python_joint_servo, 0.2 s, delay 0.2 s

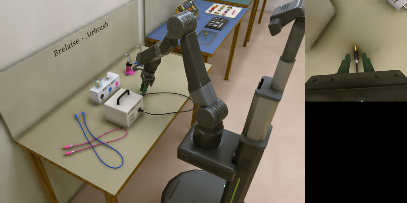R joints 15 37 93 21 44 -73, 526 -128 35, 20 20 -96, 70 -71 0, 30. Torso joints 432. Base. Camera -162 957 998, 38 -67 -63, -87 -50 1
arm.servo_j([0.254, 0.647, 1.615, 0.360, 0.764, -1.278])
arm.gripper.move(0.030)
torso.move(0.432)
base.move(0.000, 0.000, 0.000)

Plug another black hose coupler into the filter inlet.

arm.servo_j([0.254, 0.681, 1.625, 0.373, 0.720, -1.294])
